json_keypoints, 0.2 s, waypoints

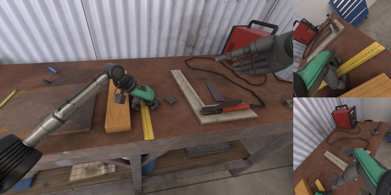R 430 -301 1150, 64 48 -60, 39 -88 -28, 96, tips 15 -12 123, 21 106 124, 4 106 125, -13 107 122, -28 104 102. L 494 -72 901, 6 -1 -100, 1 100 -1, 29, tips 16 -16 107, 16 -78 108, 6 -44 74, -10 -40 66, -22 -39 60. Camera 145 -14 1295, 73 -13 -67, -16 -99 2
{"right": {"points": [352.4, -358.2, 1222.0, 406.7, -250.1, 1166.1, 452.3, -351.8, 1134.0], "thumb": [14.9, -12.0, 123.1], "index": [21.1, 105.6, 124.2], "middle": [3.9, 106.3, 125.3], "ring": [-12.6, 106.7, 121.6], "little": [-28.1, 104.4, 102.2]}, "left": {"points": [487.2, -71.2, 1020.8, 494.7, -47.7, 900.8, 494.0, -97.1, 901.2], "thumb": [16.1, -16.3, 106.8], "index": [16.4, -77.6, 107.8], "middle": [6.0, -43.7, 74.2], "ring": [-10.1, -40.0, 65.7], "little": [-21.5, -39.1, 59.8]}}

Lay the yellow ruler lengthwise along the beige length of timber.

{"right": {"points": [352.2, -358.1, 1222.4, 406.5, -250.0, 1166.4, 452.1, -351.7, 1134.4]}, "left": {"points": [488.1, -66.1, 1015.6, 496.8, -42.7, 895.6, 495.7, -92.3, 896.1], "thumb": [15.9, -16.0, 106.9], "index": [16.4, -77.7, 107.8], "middle": [6.0, -43.7, 73.6], "ring": [-10.1, -40.0, 64.6], "little": [-21.3, -39.1, 60.0]}}
